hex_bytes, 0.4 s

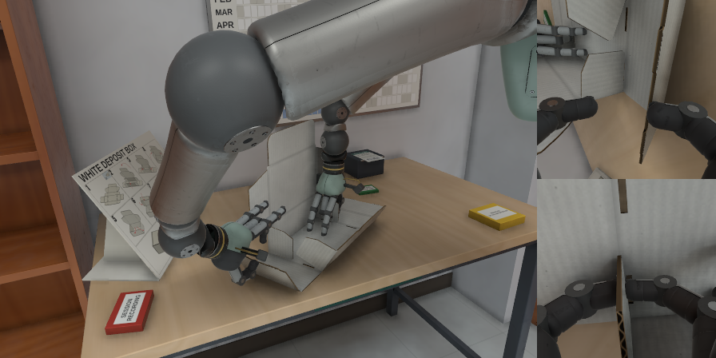R 154 501 987, -5 100 -1, -60 -4 -80, 0, tips 0 -11 127, 23 81 143, 0 5 129, -23 80 144. L -41 426 694, 50 58 64, -37 81 -45, 35, tips 0 24 126, 23 -101 131, 0 -29 131, -23 -103 129. Base. Camera 511, -2 35 94, 100 6 0

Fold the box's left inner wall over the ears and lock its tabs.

800800800800800800FFF80080080080080080080080080080080080080481597A7297F87F094580088E8338008008008007BD827800800800800800800
